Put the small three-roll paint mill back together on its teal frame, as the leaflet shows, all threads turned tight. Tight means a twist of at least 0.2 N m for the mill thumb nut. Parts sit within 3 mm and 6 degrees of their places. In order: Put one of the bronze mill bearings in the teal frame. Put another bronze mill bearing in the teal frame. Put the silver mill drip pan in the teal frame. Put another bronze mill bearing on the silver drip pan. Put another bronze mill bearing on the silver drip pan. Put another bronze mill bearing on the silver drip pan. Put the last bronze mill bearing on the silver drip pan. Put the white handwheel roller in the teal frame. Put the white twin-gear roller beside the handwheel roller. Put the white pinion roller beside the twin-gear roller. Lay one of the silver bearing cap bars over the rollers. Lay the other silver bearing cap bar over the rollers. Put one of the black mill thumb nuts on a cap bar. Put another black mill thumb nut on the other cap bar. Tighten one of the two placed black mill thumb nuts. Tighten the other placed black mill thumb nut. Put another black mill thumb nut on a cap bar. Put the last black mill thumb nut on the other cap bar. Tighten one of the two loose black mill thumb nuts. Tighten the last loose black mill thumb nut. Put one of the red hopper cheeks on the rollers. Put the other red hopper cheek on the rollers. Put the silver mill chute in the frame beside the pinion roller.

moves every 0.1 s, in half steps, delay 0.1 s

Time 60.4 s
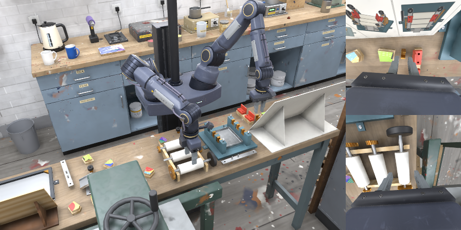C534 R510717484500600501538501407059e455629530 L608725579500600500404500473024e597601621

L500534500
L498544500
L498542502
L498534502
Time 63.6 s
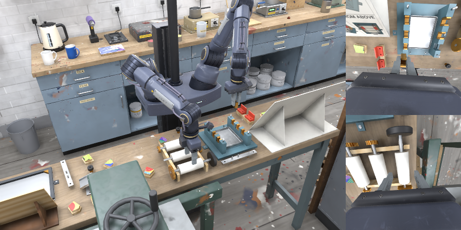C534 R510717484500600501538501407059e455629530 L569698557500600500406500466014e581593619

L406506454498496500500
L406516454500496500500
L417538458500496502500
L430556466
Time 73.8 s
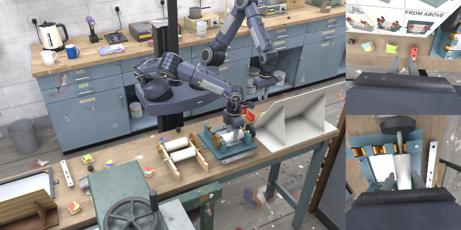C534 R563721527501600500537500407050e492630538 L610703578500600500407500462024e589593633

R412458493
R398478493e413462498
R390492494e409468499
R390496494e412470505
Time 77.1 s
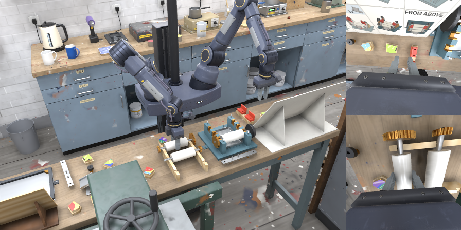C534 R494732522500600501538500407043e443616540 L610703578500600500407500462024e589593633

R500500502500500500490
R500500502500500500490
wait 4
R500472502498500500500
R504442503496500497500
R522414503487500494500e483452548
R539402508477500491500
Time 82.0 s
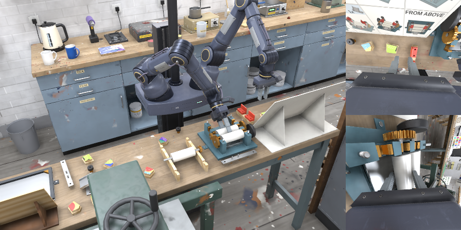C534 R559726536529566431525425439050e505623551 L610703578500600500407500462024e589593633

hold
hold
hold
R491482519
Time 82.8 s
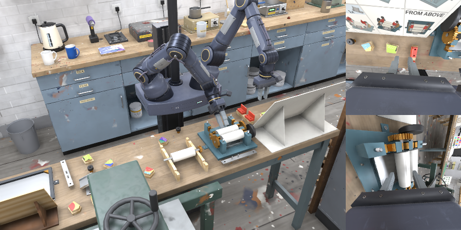C534 R555718544529568433526427437054e502617554 L610703578500600500407500462024e589593633

R431440526525500510500
R423456489529500512500e374450490
R421474458531500513500
R422490436532500513500
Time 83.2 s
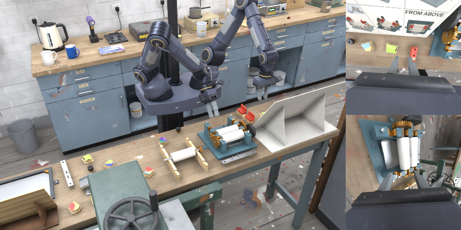C534 R542707546523581446531441425059e482604556 L610703578500600500407500462024e589593633

R427498429532500513500
R430500427531500513500
R432500425531500513500
R430502425530500515500
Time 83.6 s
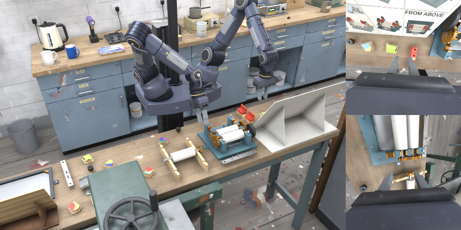C534 R527707531515593466535462414059e460601553 L610703578500600500407500462024e589593633

R432502427530500515500e442534467
R433504430529500512500e451540463
R434510428529500512500
R435522430527498512500
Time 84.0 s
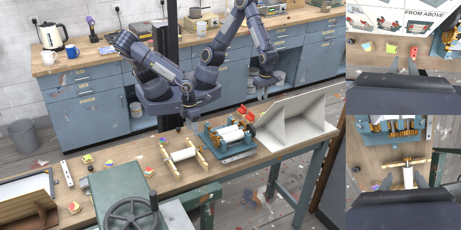C534 R513707516506599486537485408059e447608547 L610703578500600500407500462024e589593633

R442534437523498509500
R460540458513500506500
R477542476
R491526493
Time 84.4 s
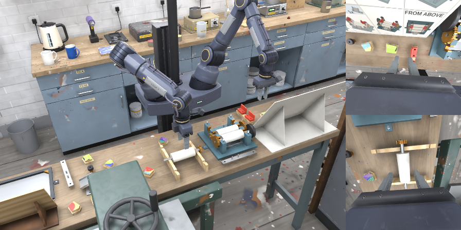C534 R503715504501600501538500407059e443617539 L610703578500600500407500462024e589593633

R496510499
hold
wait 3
R502498502
hold
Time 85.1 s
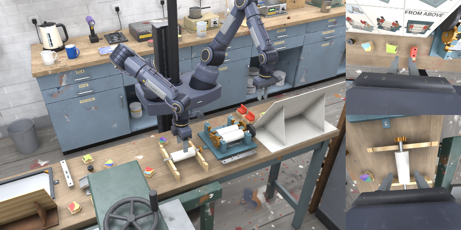C534 R502717503500600500538500407059e444619538 L610703578500600500407500462024e589593633

hold
hold
R499522504
R501546504
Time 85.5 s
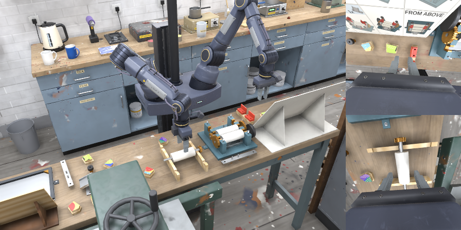C534 R503717503500600500538500407059e444619538 L610703578500600500407500462024e589593633

R501558504
R500554502
R498538502
R498524502
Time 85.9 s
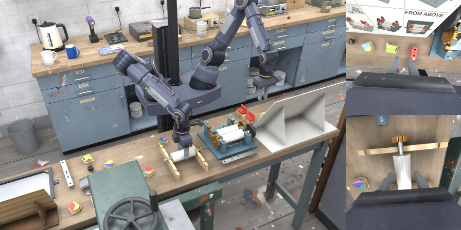C534 R503729504500600500538500407059e446624534 L610703578500600500407500462024e589593633

R498510500
hold
hold
R500498502500500500460
R500498502500500500460
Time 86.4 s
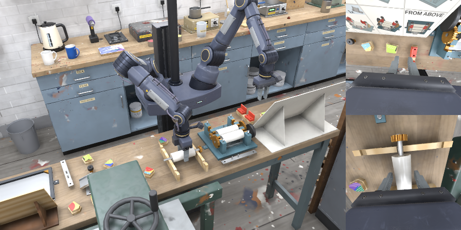C534 R503731504500600500538500407059e447626533 L610703578500600500407500462024e589593633

R500498502500500500460
R500498502500500500460
R500498502498500500460
R500498502500500500490
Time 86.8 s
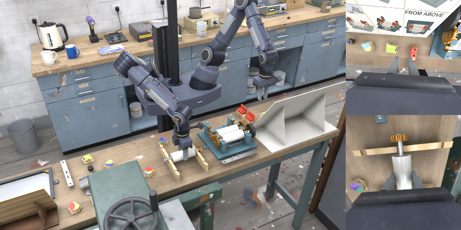C534 R503731504500600500538500407043e447626533 L610703578500600500407500462024e589593633

R500498502500500500490
R500498502500500500490
hold
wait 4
L473504492500498500528
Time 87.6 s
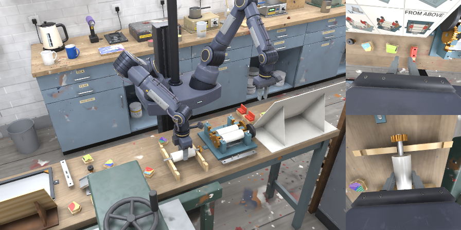C534 R503731504500600500538500407043e447625533 L610703578500600500407500462024e589593633

L446512480
L418518468500500500500
L406520462
L399522459
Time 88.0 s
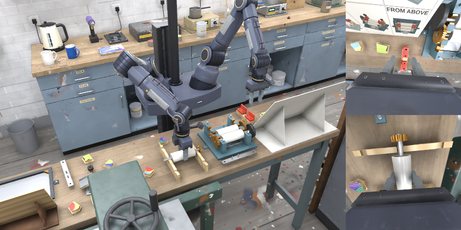C534 R503731504500600500538500407043e447625533 L598706572500600500408500462051e588593630

L399524457e490512442
L406522450
R500494502 L410520438
R500470502498500500500 L424516424
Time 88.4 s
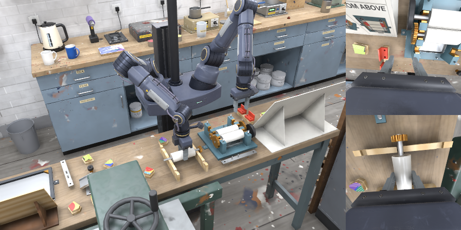C534 R503731504500600500538500407043e447626533 L577711562500600501408501462052e586595618

R504438503496500497500e485470520 L436512412
R518412513487500494500e484446538 L456508403
R534402529475500490500e494432552 L471504395
R560416547468500487500 L484502390
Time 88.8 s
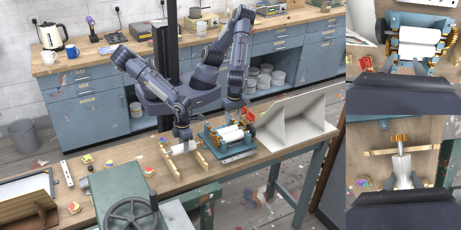C534 R505719505503600494537493408043e445619537 L566714543500600501408501462052e581601601

R574442559464500485500 L492500392
R583468569464500485500 L496502390
R585482571464500485500 L498506391
R590490576462500484500e586480523 L495516392
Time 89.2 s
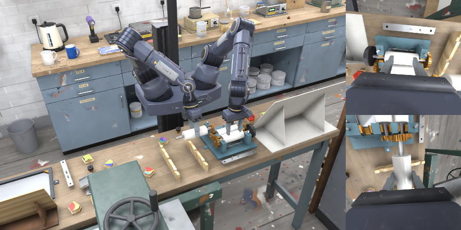C534 R520709517513594468535466413043e451606548 L564714519500600501408500462052e577611586

R588492575462500484500 L496530402
R584492573464500485500 L498542433
R586490573464500485500 L497546463
R584494573466500485500 L500528488
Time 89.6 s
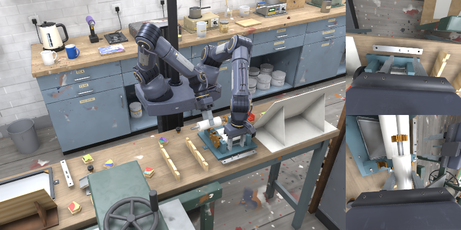C534 R538708532523580445531440426043e470603552 L563721502500600501408500462052e572627572

R580502572470500485500 L500510498
R562514558481500491500
R542522543
R517516521498500500500
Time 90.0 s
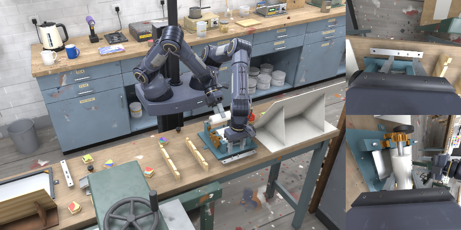C534 R554710545528567431525426438043e495609557 L563724501500600500408500462052e572630570

hold
R498496502
hold
hold
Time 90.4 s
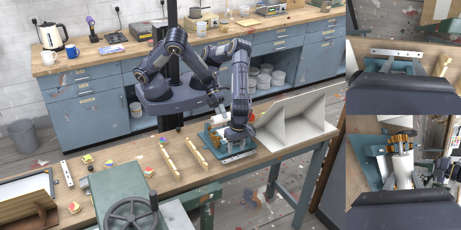C534 R555712547528567431526426438043e499612558 L563724501500600500408500462052e572630570

R498496502
L500498502
R496496499
hold
R498496502 L500498502
hold
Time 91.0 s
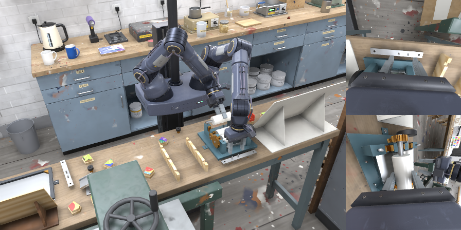C534 R555712546528567431526426438043e499612558 L563724501500600500408500462052e572630570

hold
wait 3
R501508504498500498500 L497516504
R501520504 L497532504
R502526502 L499542504
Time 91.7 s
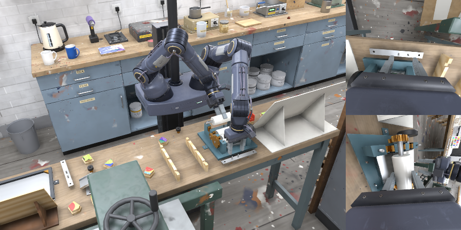C534 R555714547529567431525425438043e500612558 L563726501500600500408500462052e572631570

R500526502 L500538502
R499526504e518528486 L498530502
R497526504e516528486 L498520502
R498526502e518526490
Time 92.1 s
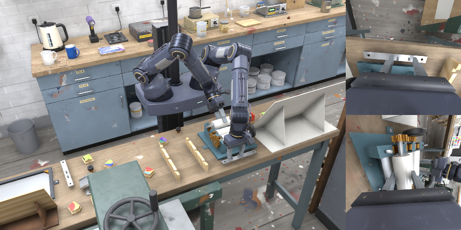C534 R556720547529567431525425438043e504617556 L563733501500600500408500462052e572635568

R500524502e517522496 L500502502
R500518502e512516498
R497510504
hold
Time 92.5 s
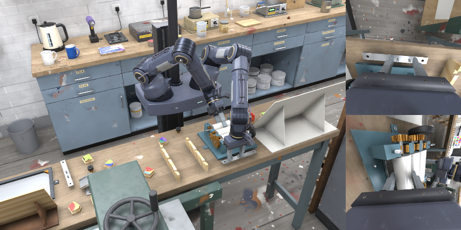C534 R556725547529567431525425438043e508622555 L563734501500600500408500462052e572636568

R497498504
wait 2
R500500502500500500510 L498498502500498500460
R500500502500500500507 L498498502500498500460
L500498502500500500460
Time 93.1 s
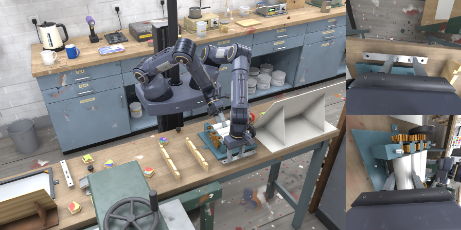C534 R556726547529566431525425439043e508622555 L563734501500600500408500461052e572636568

L500500502500500500460
L500498502500500500462
hold
hold
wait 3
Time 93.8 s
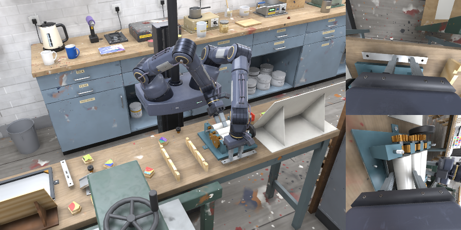C534 R556726547529566431525425439050e508623555 L563734501500600500408500461037e572636568

R491480521 L500472502498498500500
R478460539502500498503 L500444502498494500500
R458444551507506495500 L497412504500478500500
R438440548513514492500 L499396506500460500500
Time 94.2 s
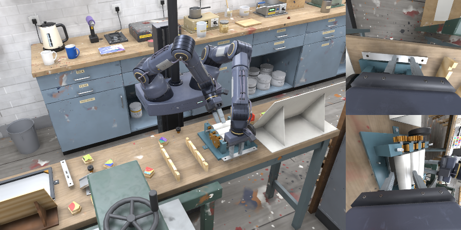C534 R553721552529567432524426437050e507619557 L563728501500600500409500458037e572632569

R416454524524524485500 L503388510500446498500e493446531
R397472497535534481500 L506390517500438498500
R391490474539540481500 L506396525500436500500
R392498464539540483500 L511400536500436500500
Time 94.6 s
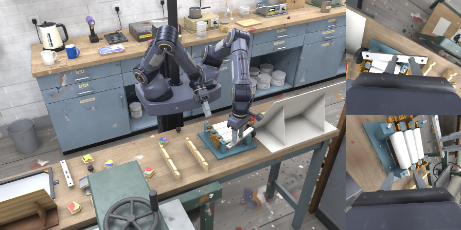C534 R535712555525577441503438421053e490608555 L564705504500600500433500425037e571621576

R395502460537542485500 L518412555500436500500
R393502458537546485500 L526424570500434500500
R397502461536546487500 L530454587502436500500
R395502458536546491500 L537482596502434498500
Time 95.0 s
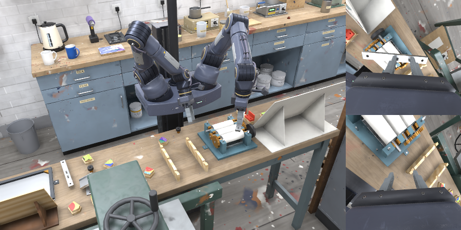C534 R513713546518588456471462412053e460601554 L568689515500600499474499403037e571607588

R395502458533546493500 L535516596502434498500
R395502458531548494500 L531538589500436500500
R395502458531550498500 L526564570500444500500
R397500461530550500500 L517576549502454500500
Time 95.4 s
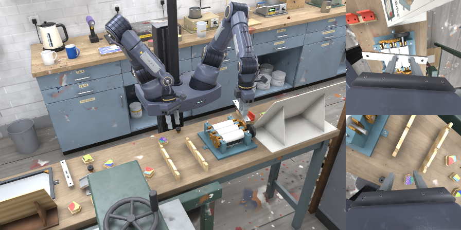C534 R490714537511596474440485421053e438597565 L575694534500600499521499402037e572597602

R397500461530550502500 L508574527502472500500
R395500460530550504500e461512502 L504558513500488500500
R395500460525552506500e466514495 L501530506
R395500458520552505500
